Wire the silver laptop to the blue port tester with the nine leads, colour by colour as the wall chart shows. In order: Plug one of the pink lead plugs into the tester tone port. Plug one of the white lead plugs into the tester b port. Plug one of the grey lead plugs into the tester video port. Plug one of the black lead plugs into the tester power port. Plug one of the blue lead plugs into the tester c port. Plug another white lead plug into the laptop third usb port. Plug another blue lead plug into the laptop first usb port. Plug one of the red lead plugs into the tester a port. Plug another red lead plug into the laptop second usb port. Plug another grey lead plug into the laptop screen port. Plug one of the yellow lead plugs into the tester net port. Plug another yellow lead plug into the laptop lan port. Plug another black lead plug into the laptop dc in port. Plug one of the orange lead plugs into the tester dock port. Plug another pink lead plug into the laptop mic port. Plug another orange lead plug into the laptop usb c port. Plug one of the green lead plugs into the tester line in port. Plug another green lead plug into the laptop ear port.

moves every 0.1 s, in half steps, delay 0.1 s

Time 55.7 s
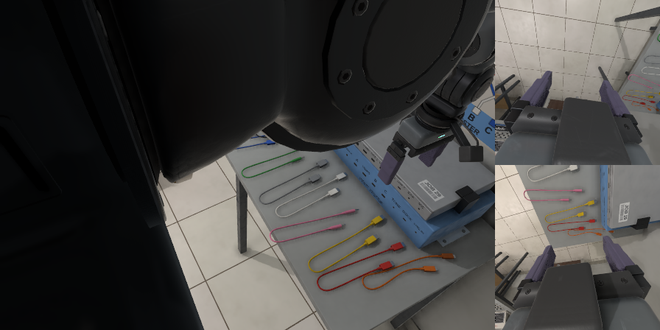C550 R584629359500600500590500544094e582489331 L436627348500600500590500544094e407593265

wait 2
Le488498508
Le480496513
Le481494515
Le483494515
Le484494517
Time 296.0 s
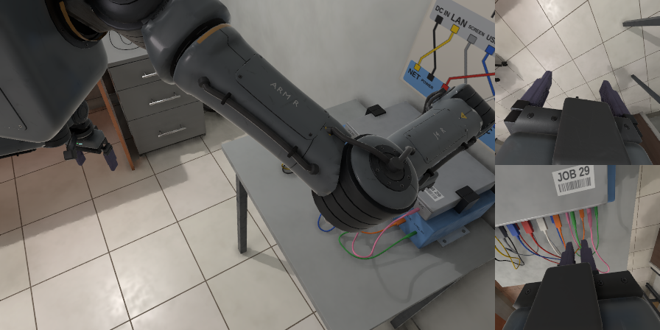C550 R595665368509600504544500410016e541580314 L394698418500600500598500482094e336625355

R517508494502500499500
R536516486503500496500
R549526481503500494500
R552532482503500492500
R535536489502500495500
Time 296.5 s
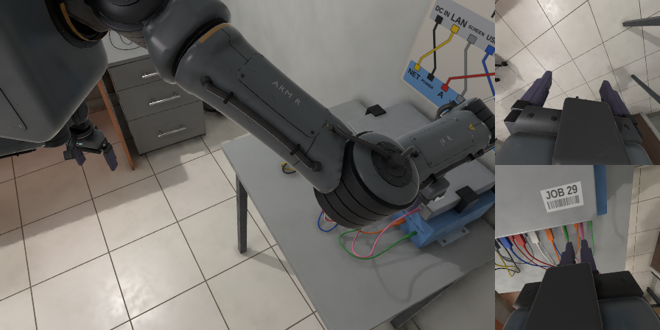C550 R603670365511599506544500410016e541581316 L394698418500600500598500482094e336625355

R519536497e505504513
R508530503e507502514
R504520503
R501510502
R500504500
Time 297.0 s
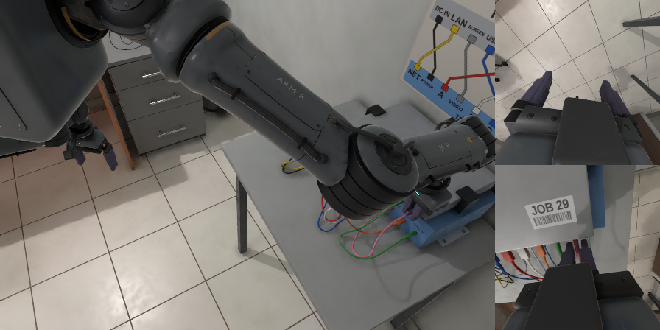C550 R607678365513599506544500410016e543582320 L394698418500600500598500482094e336625355

hold
hold
hold
R500500500500500500484
hold
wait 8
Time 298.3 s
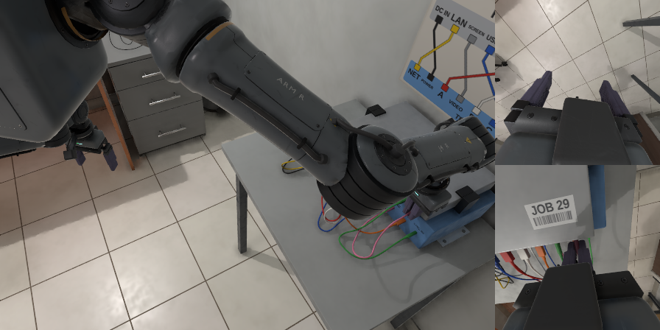C550 R607678365513599506544500410008e543582320 L394698418500600500598500482094e336625355

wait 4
R505498502
R510496506501500497500
R516494510
R522492511502500495500
R523490515503500494500
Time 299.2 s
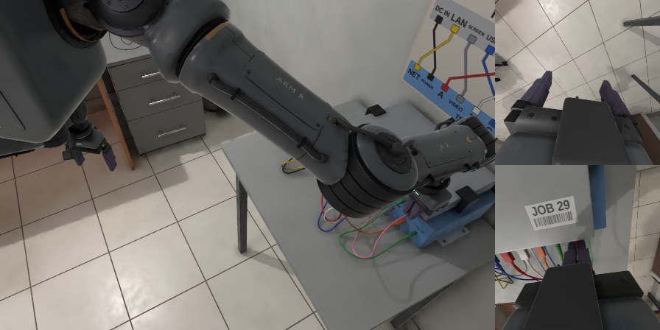C550 R608678365513599506544500410008e544582321 L393698417500600500598500482094e336625355

R526488516
hold
hold
hold
R525490514
R515494508503502496500
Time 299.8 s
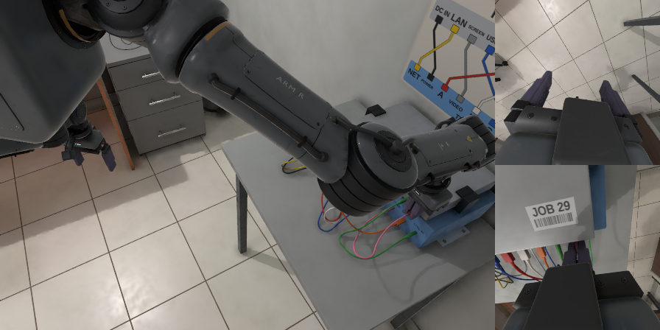C550 R608678365513599506544500410008e544582321 L393698417500600500598500482094e336625355

R503500501501502497500
R499500498500500500500
R499502498
R499502498
hold
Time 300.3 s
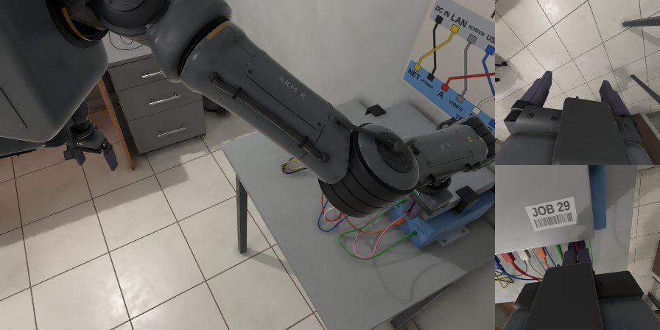C550 R608678365513599507544500410008e544582321 L394698418500600500598500482094e336625355

hold
R498502496498500501510
R498502496498500501508
hold
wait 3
R499488503
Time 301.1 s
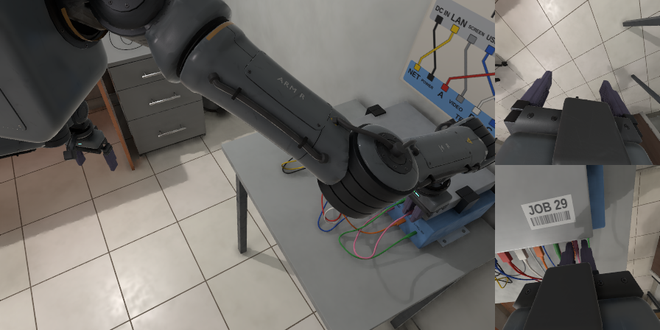C550 R607678364512599506544500410016e543582320 L394698418500600500598500482094e336625355

R496472500
R494460497
R494452497
R496456497
R499470498
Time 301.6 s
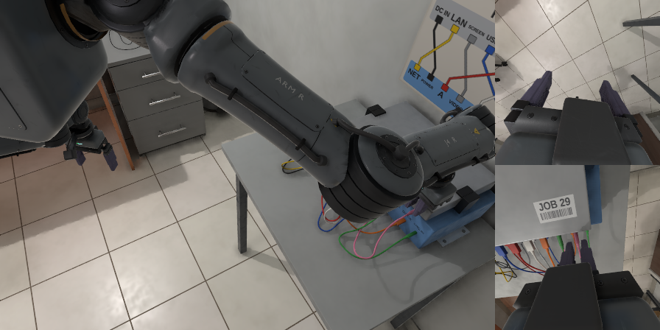C550 R606670364512599506544500410016e543579317 L394698418500600500598500482094e336625355

R500484500500500500500
hold
hold
hold
hold
R488488511500500500540
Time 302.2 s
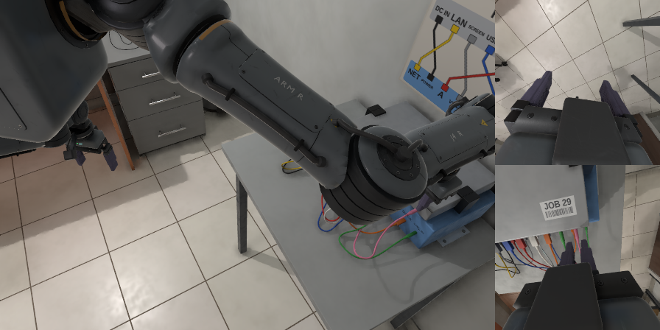C550 R606665364513599506544500410016e543578316 L394698418500600500598500482094e336625355

R474476524500500500540
R461464538500500500540
R451452550499500503540e507480496
R445446555499502503540e516466501
R445446555499502503540e518464504
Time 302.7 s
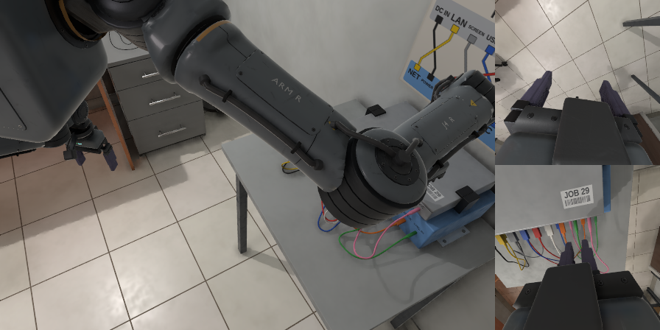C550 R598658372512599506544500410025e543576314 L394698418500600500598500482094e336625355

R452456547499500503540e520462508
R462466535499500503540
R474476524
R486486516
R493494508
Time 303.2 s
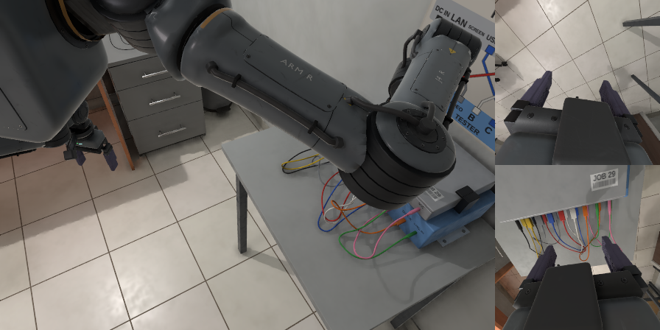C550 R586646383511599505543500410094e547569316 L394698418500600500598500482094e336625355

hold
hold
hold
hold
hold
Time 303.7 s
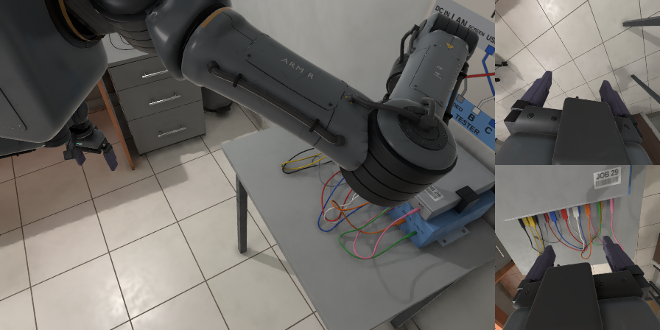C550 R585645384511599505543500410094e547569317 L394698418500600500598500482094e336625355

hold
hold
hold
hold
hold
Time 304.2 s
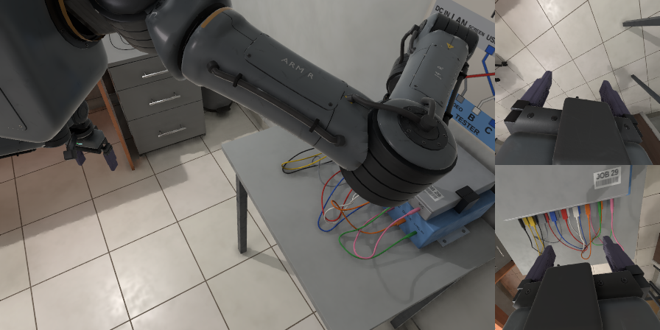C550 R585645384511599505543500410094e547569317 L394698418500600500598500482094e336625355

done
